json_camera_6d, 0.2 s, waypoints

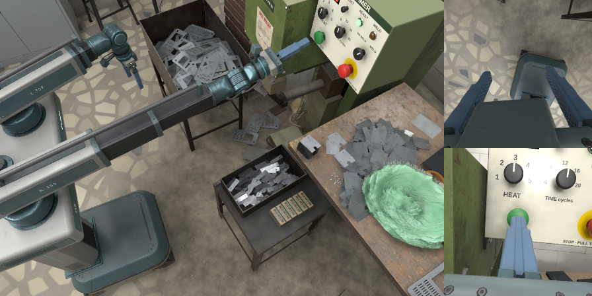R 257 -326 957, 87 -49 -7, 40 78 -48, 0. L -371 -288 1314, 5 49 87, 66 64 -39, 80. Camera 2008, -5 -49 -87
{"right": {"position": [0.257, -0.326, 0.957], "rotation": [-0.290, -0.387, -0.875, 0.396, 0.784, -0.478], "gripper": 0.000}, "left": {"position": [-0.371, -0.288, 1.314], "rotation": [0.747, -0.596, 0.294, 0.663, 0.636, -0.395], "gripper": 0.080}}

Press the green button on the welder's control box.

{"right": {"position": [0.226, -0.315, 0.952], "rotation": [-0.288, -0.380, -0.879, 0.397, 0.788, -0.471], "gripper": 0.040}, "left": {"position": [-0.371, -0.288, 1.314], "rotation": [0.747, -0.596, 0.293, 0.663, 0.637, -0.394], "gripper": 0.080}}
